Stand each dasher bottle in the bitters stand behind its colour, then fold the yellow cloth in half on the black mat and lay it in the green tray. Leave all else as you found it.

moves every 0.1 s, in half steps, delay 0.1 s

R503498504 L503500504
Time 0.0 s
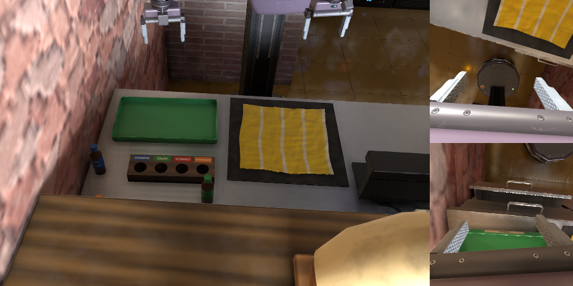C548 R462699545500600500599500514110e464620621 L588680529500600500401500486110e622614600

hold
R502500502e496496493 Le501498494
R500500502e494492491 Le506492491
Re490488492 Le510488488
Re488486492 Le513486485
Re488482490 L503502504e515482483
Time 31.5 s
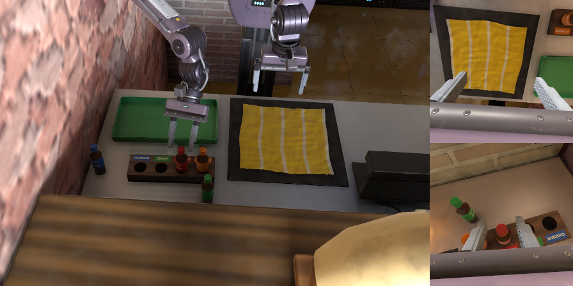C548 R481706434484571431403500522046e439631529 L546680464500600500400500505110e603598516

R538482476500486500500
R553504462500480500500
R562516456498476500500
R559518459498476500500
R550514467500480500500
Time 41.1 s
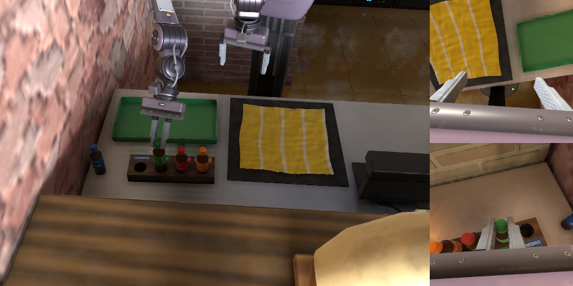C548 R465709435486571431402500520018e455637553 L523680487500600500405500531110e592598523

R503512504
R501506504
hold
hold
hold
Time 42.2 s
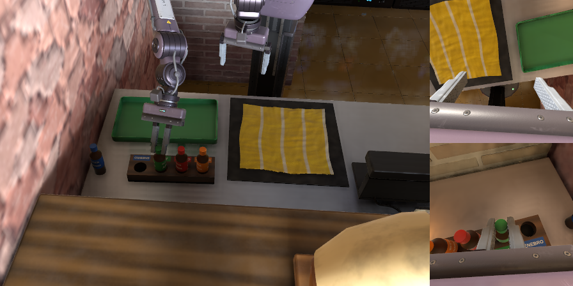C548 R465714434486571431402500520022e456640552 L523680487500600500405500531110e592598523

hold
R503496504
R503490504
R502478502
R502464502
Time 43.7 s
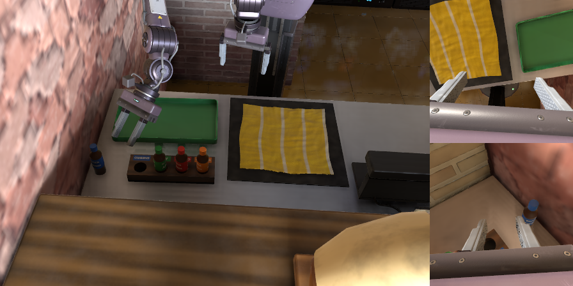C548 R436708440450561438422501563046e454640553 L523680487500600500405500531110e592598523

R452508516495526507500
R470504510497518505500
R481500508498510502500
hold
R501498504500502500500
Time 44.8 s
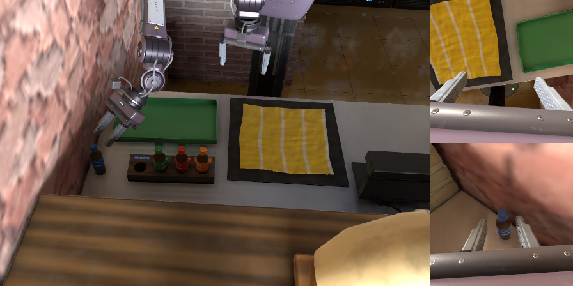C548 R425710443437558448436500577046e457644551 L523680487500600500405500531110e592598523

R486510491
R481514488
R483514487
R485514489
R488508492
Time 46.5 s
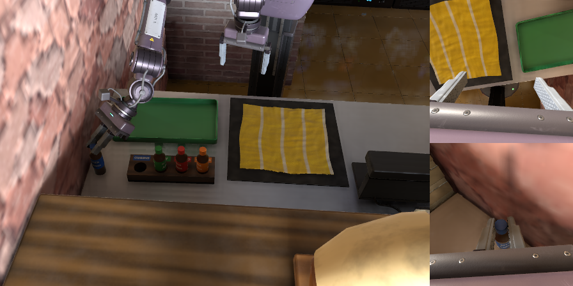C548 R418716438437557447436500577018e462650547 L523680487500600500405500531110e592598523

hold
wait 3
R507490503
R511480502
R517460503500496502500
R529446502500490502500
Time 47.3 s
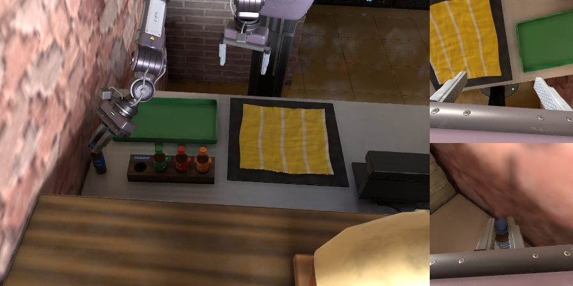C548 R419713438438557447435500576018e462649547 L523680487500600500405500531110e592598523

R547442498500478500500
R562446495500466500500
R574462495500454500500
R580482493500446500500e468474533
R576494494500446500500e475484528
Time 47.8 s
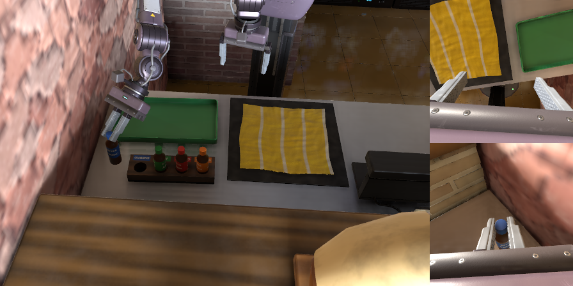C548 R435701436456557431415500553018e453638555 L524680488500600500405500531110e592598523

R568498494500452500500e482494522
R556504496500460500500e490502510
R545506499498468500500
R529510500500480500500
R513510501500492500500
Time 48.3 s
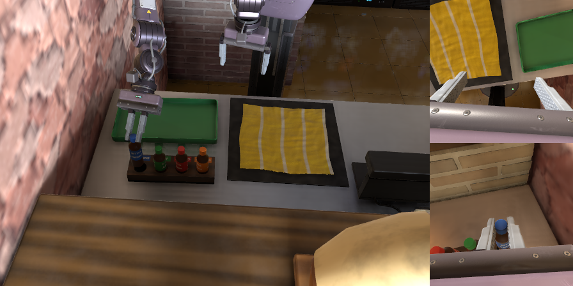C548 R450702435485557419402500517018e447635561 L523680487500600500405500531110e592598523

hold
hold
hold
R502502502
R502508502
R502514502
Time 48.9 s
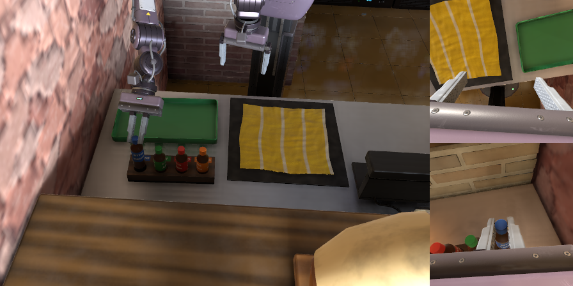C548 R450704434487557419401500516018e447637561 L523680487500600500405500531110e592598523

R500514502
R503516504
R503514504
R503514504
R502512502
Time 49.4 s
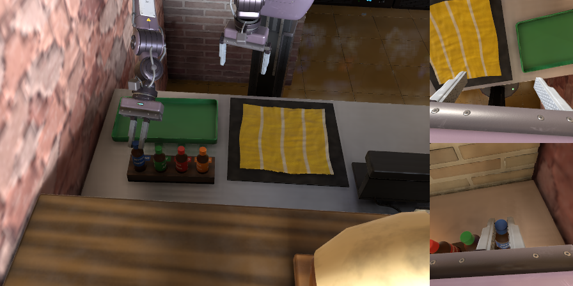C548 R450709434487557419401500516018e447639561 L523680487500600500405500531110e592598523

R502508502
hold
hold
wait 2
R503504504
R503514504500498500528
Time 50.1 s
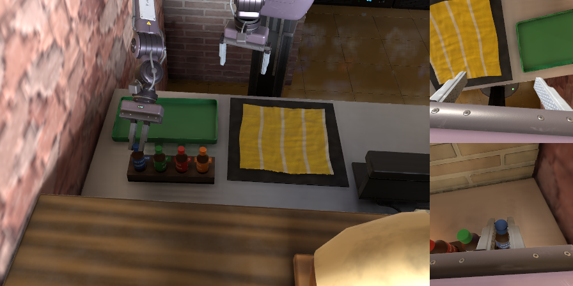C548 R450711434487557419401500516018e447641560 L523680487500600500405500531110e592598523

hold
R502502502500500500500
hold
hold
hold
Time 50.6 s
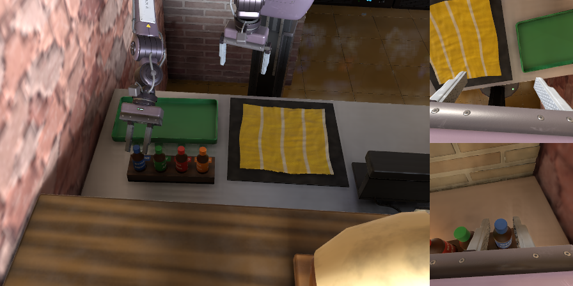C548 R450714434487557419401500515046e448641560 L523680487500600500405500531110e592598523

R505496505 L504500501500500502460
R505494513 L511504502500504502460
R507490523 L520512500500510500460e511512485
R509486541 L538524496498518500500e524518477
R516484556502502498509 L554536493500526500460
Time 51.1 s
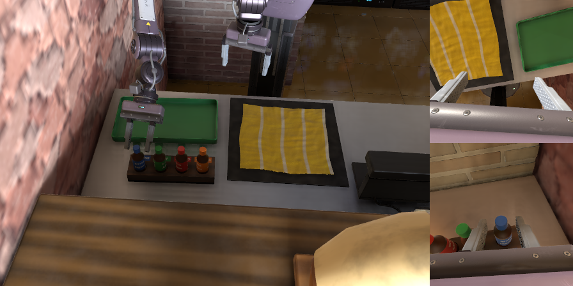C548 R451712438488557419401500515046e444639564 L526682487500600500407500536093e597599520

R532490557506508489500 L567546490500536500469
R551500549512514477500 L579554487500542500500e559524471
R574514542520522467500 L585560486500546500500e562528473
R591524536526530460500 L585562484500546500500e557526482
R600528538530536457500 L583560485500544500500e557532482
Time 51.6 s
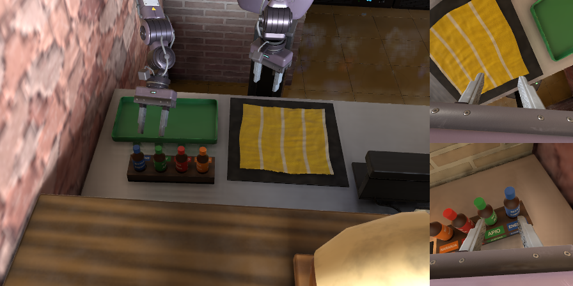C548 R461712451489566426405514526055e442637568 L543695484500600500424500565055e610604515

R601528542530540459500 L583560487500546500500e561544479
R599526543531544463500 L583560489500546500500e562546483
R599526543531546465500 L583560489500546500500e560552485
R601526542532548469500 L583558487498546500500e561554489
R599526543533550473500 L581558487498546498500e556554494
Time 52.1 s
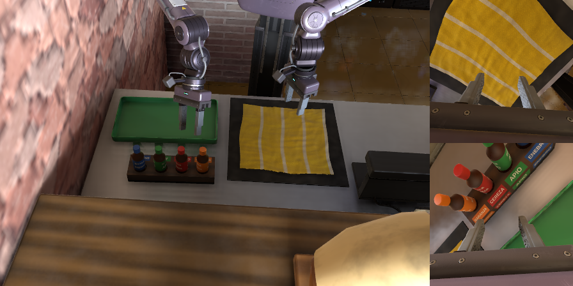C548 R488720461494587451432533566055e452640555 L566712480500600501459499591055e629615511

R599524543533550475500 L577556488500544498500e553552499
R597524543532550479500 L569552490500540500500e547550502
R591522542532550485500e590506452 L557542490500532500500e538542504
R584520540530548490500e594490460 L546532494500526498500e523528503
R568514533525540493500e586490470 L530520498498518498500
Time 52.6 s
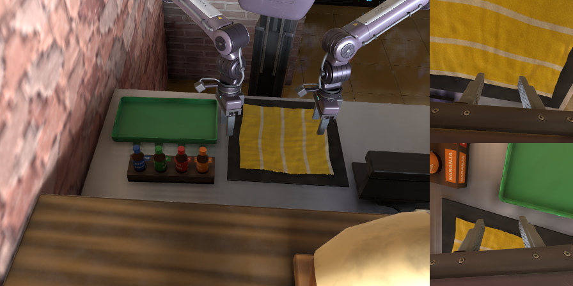C548 R516728472498598483478517596055e472645542 L586728476500600501496499600055e645628512

R552512526520530496500e567498480 L514510499498510500500
R533508520512520498500e550498487 L504502501
R519504512508512498500e535496493
R508500507504506499500e522502495
hold
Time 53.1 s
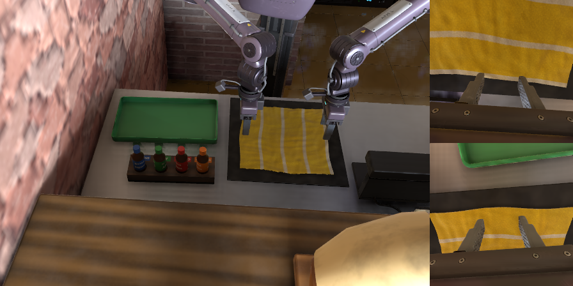C548 R529731478500600500505500600055e488642537 L591731475500600500506500600055e647630513

hold
hold
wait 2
R495500505 L497498505
R493500506 L497496507
hold
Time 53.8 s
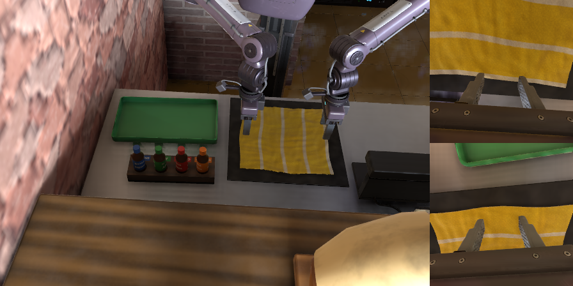C548 R529731478500600500505500600055e488643537 L591731475500600500506500600055e647630513

hold
hold
R500506502 L500508500
R502514502e514502497 L498516500e490514490
R502522502e516500497 L498524500e494526489
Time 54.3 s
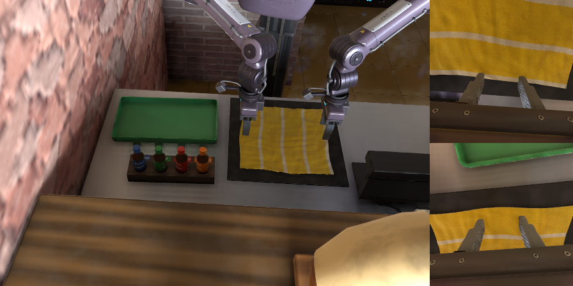C548 R529732478500600500505500600055e488643537 L591732475500600500505500600055e647631513

R502526502e516508497 L498528500e489526488
R503526504 L500528500e492518491
R501524504 L498522500
R498518502 L499518504
R496512503 L499514504
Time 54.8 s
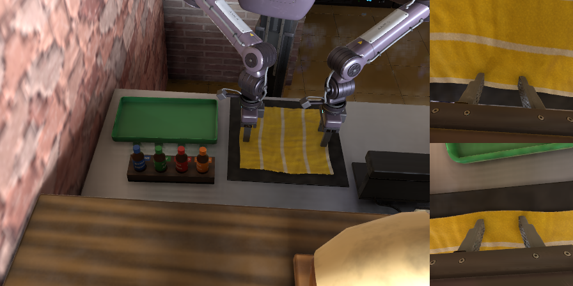C548 R530739478500600500506500600055e490645536 L591739474500600500506500600055e646636511

R499506504
hold
hold
R499506504500500500490 L498504502500500500490
R499506504500500500490 L498504502500500500490
R499506504500500500490 L498504502500500500490
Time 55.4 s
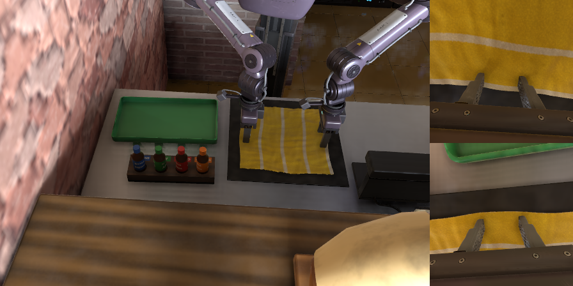C548 R530740478500600500506500600055e491646536 L591740475500600500506500600055e646636511

hold
R496506503500500500490 L500504502500500500490
R496506503500500500490 L500504502500500500490
R498506502500500500490 L498504502500500500490
R498506502500500500490 L498504502500500500490
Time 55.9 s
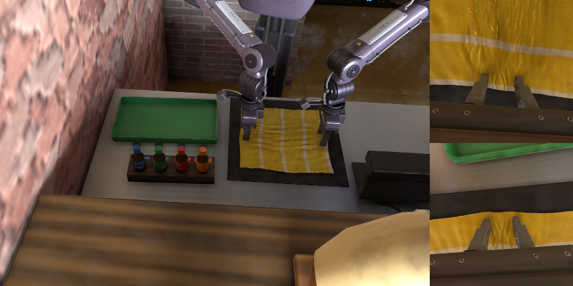C548 R530740478499600500506500600029e491646536 L591740475500600500506500600036e646636511

R498506502500500500490 L500504502500500500490
R498506502500500500490 L500504502500500500490
R497506505500500500492 L500504502500500500490
R497506505500500500492 L500504502500500500490
R496506503500500500495 L500504502500500500492
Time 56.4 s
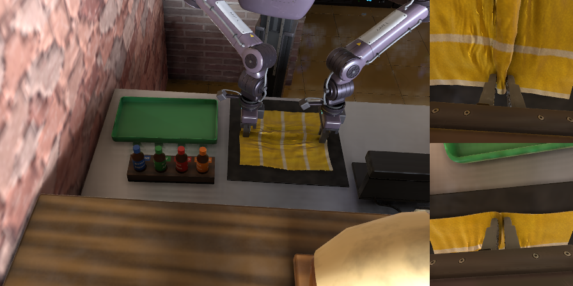C548 R530740478499600500506500600008e491646536 L591740474500600500506500600014e646636511

L500504502500500500493
L500504502500500500495
hold
R497506505
R497506505500500500490
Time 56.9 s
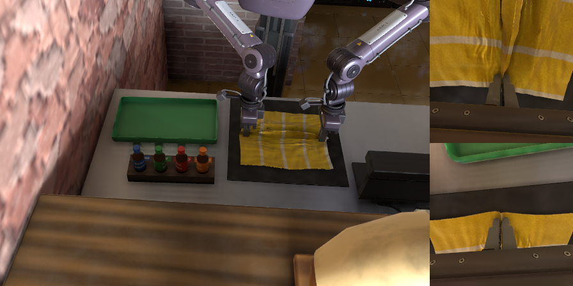C548 R530740478500600500506500600002e491646536 L591740474500600500506500600003e646636511

hold
hold
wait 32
R496496503 L502496502
R496484501 L502482500
R494460493 L503458493
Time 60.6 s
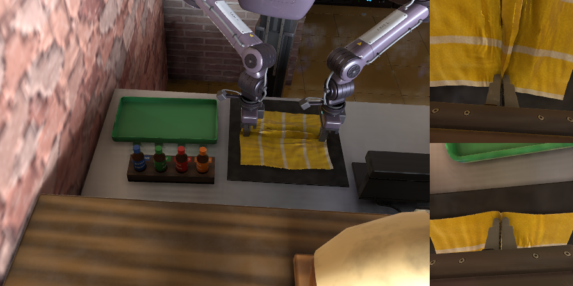C548 R530739478500600500505500600002e490646536 L591739474500600500506500600003e646636511

R493436487498500500500e515460501 L503436487
R491424477496500501500e523452501 L503426477496500499500
R491422465492500502500e525458503 L501422465492500500500
R490428453486500503500e527468502 L500428451487500499500
R488434443484502501500e531474502 L500434443484500499500
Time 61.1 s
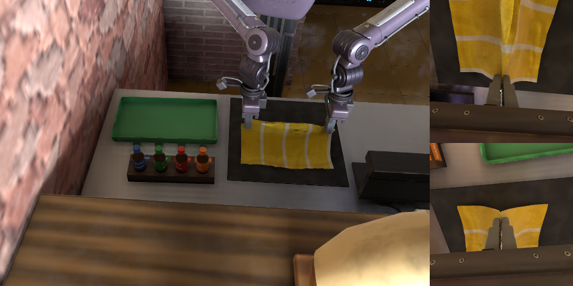C548 R529720469500600494505506600002e494634537 L590720465499600494506506600003e647629513

R489438437482502502500e535484501 L499438437482498500500
R488440435480500502500 L499442435482498500500
R490448443480500502500 L500448443482500500500
R490456451482500502500 L500456451484500499500
R491470467486502503500 L501470467485500499500
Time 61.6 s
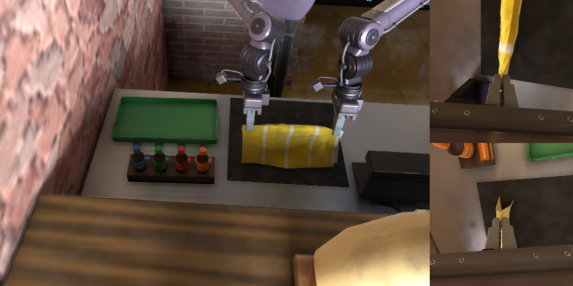C548 R528706452500598478505522597002e501630537 L589706448498598478506522597003e644624513

R491486486488502502500 L503486483489500498500
R492510512 L504508509493498497500e502498502
R493528534 L505528532
R494544550 L506546550
R497556562 L506556560500500500500
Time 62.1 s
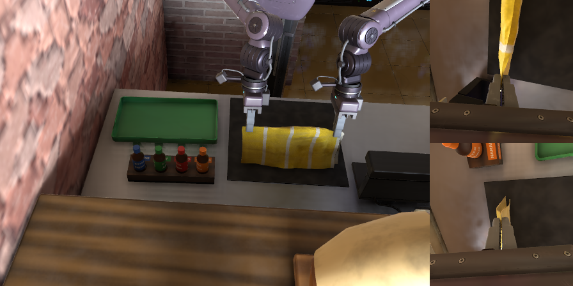C548 R528709454499596473505527596002e496630538 L590709450498596473506527596003e646624514

R498558570 L508558568
R499554572 L509556572
R497554574 L507554574
R498550576 L508552576502498498500e522536506
R497548574502500502500 L507548574e520532506
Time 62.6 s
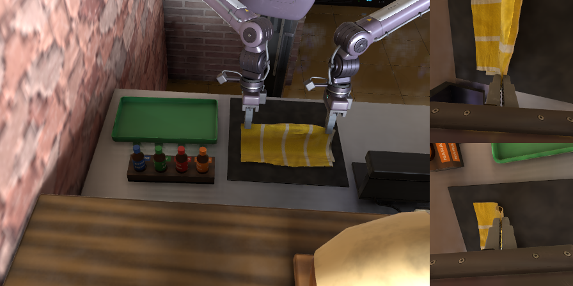C548 R529724472499596473505527596002e481634540 L591725468498596473506527596003e654632517

R498544570 L509544570e513522505
R499536562 L508536560e509514504
R496528550 L506528550502500500500
R495522542 L505522542
R495518536 L503518536
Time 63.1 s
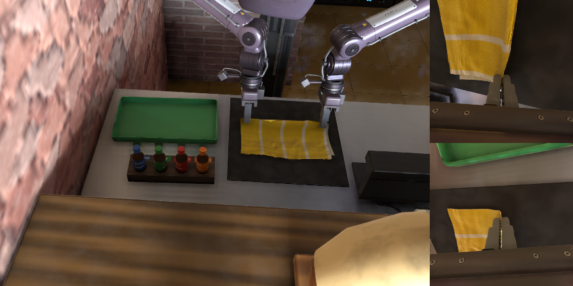C548 R530735488499597474505526596002e474638542 L592735484498597474506526596003e658638519

R496514527 L504514530e504518501
R494508522500502500523 L505508522500500498522e504520501
R495504513 L505504513
hold
hold
